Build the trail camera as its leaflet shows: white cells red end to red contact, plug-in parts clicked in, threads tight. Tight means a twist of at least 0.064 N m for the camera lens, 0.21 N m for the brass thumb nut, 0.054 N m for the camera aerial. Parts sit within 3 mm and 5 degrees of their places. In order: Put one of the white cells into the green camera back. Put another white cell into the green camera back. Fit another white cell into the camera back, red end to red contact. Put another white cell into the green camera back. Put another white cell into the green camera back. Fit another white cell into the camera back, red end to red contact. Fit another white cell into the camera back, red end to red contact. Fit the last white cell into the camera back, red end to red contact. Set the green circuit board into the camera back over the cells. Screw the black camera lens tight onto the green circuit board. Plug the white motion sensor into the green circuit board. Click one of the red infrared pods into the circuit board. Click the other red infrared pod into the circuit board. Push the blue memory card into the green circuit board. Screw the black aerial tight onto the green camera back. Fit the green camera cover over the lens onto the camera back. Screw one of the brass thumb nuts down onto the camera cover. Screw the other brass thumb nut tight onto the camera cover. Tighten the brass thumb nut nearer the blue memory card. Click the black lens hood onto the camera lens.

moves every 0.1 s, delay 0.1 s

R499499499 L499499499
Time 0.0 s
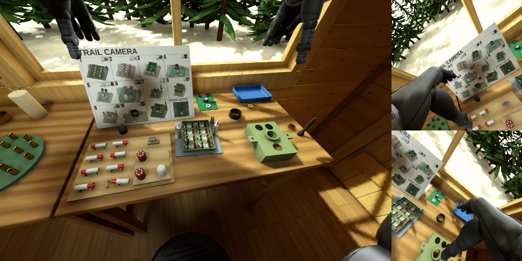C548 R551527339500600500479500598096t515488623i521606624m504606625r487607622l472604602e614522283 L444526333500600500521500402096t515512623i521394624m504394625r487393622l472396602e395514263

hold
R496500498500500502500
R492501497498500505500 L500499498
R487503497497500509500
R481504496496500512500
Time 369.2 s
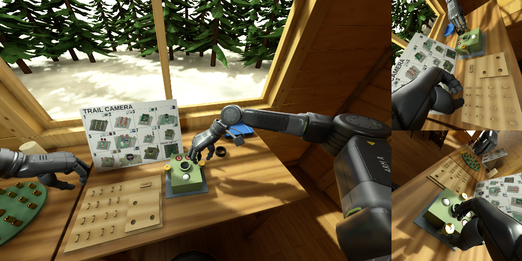C541 R508617340500600499403500477038t515520624i524573626m507573626r490540566l479540559e599561313 L410602305499600500426500432013t515467625i524439626m507439626r490459566l478461559e363557219

hold
hold
hold
R501506501
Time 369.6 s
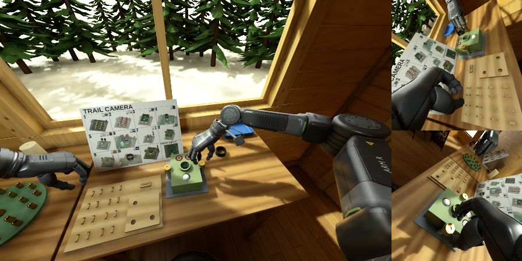C541 R508617340500600499403500477038t515520624i524573626m507573626r490540566l479540559e599561314 L410601305499600500426500432013t515467625i524439626m507439626r490459566l478461559e363557219

R500513502
R500516502
R500513501
R501508499
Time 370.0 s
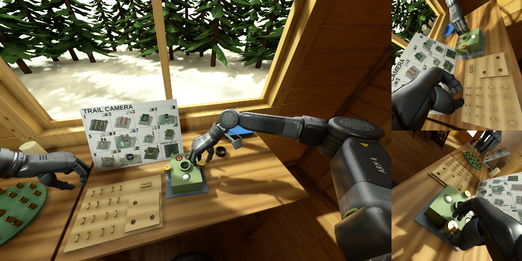C541 R508622340500600499403500477038t515520624i524573626m507573626r490540566l479540559e598563314 L410601305499600500426500432013t515467625i524439626m507439626r490459566l478461559e363557219

R501502499
hold
hold
Rt500505501i500494500m500494500
R501499500501501500500t500505501
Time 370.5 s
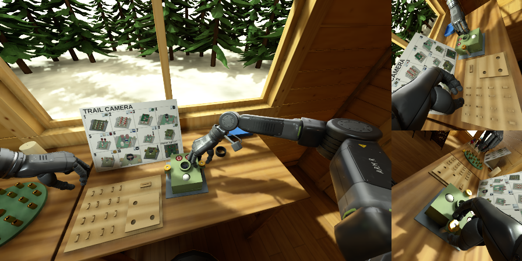C541 R508624340500600499403500477037t515521624i524573626m507573626r490540566l479540559e598564314 L410601305499600500426500432013t515467625i524439626m507439626r490459566l478461559e363557219

Rt500505500i500494500m500494500
Rt500507500i500494500m500494500
Ri500494500m500494500
Rt500506500i500496500m500494500
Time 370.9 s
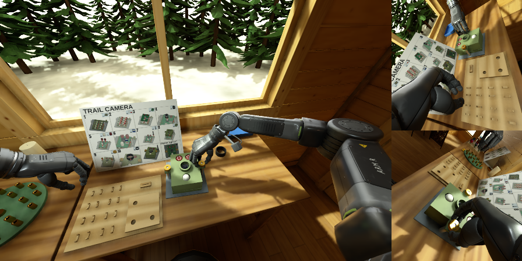C541 R508624341500600500403500478022t515528625i524565626m507564626r490540566l479540559e598564314 L410601305499600500426500432013t515467625i524439626m507439626r490459566l478461559e363557219

Rt500503499i499497499m500498499
Rt501514496i498492498m499494497r500500499l500500499
Rt503525491i498487496m499489495r500500497l500500497
R501499499500502500500t504532487i497483494m499486493
R500499499500514500500r500500497l501500498e506492497
R500499499500527500500i497482494m499486494r500500497l501501498
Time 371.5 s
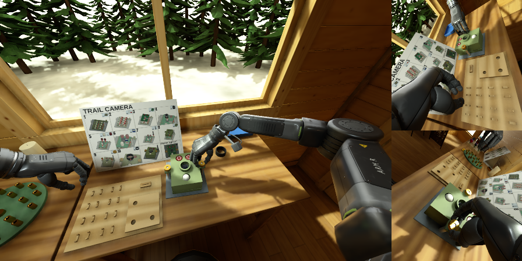C541 R508624340500600500402500479018t514530624i524564626m506562625r490540563l479540557e599564313 L410601305499600500426500432013t515467625i524439626m507439626r490459566l478461559e363557219

R501498499500534500500i498483494l501501498
R500499500500535500500r500500497l500500498
R500499500500535500500l500500498
R500499499500536500500t507531488r500501497l500500498e502503498
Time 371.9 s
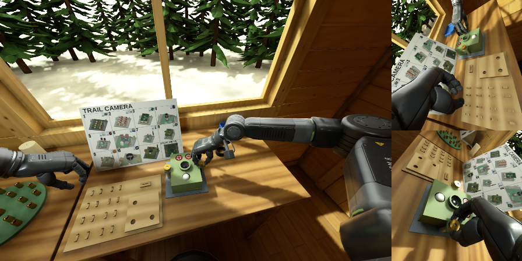C541 R508623340501600500403501522017t512530624i525563626m505561625r490540560l479540554e603559311 L410601305499600500426500432013t515467625i524439626m507439626r490459566l478461559e363557219

R500499500500537500500
R500499500500536500500t509531487l500501498
R500499500501530500500r499501498
R500499500501523500500
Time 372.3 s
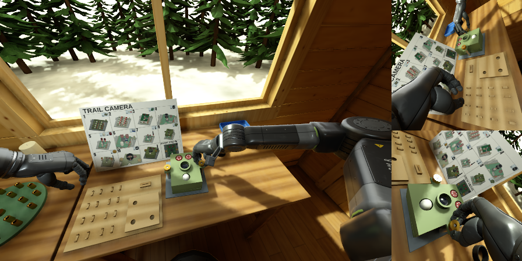C541 R508623340500600499426500568016t511530624i525562626m505561625r490541558l479541552e603561311 L410601305499600500426500432013t515467625i524439626m507439626r490459566l478461559e363557219

R500498500500520500500
R500498501500519500500t511531487m500486493r500502499e488501508
R500498501500519500500
R500498500500520499500
